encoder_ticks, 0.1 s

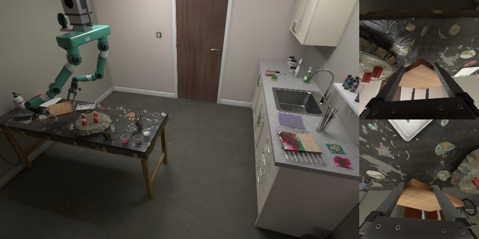R joints -39 14 79 -158 66 138, 295 151 175, 13 55 -82, -98 22 -1, 79. L joints 56 39 37 -157 102 42, 266 424 180, 8 -56 -82, 99 14 1, 80. Torso joints 526. Base. Camera -1377 1481 1225, 26 -77 -58, -95 -32 -1
1600,2206,2951,251,2801,3616,79,2682,2494,2471,264,3212,2523,80,526,0,0,2048

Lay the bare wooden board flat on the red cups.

1596,2210,2945,263,2785,3614,76,2678,2493,2460,275,3213,2528,77,527,-5,-3,2062
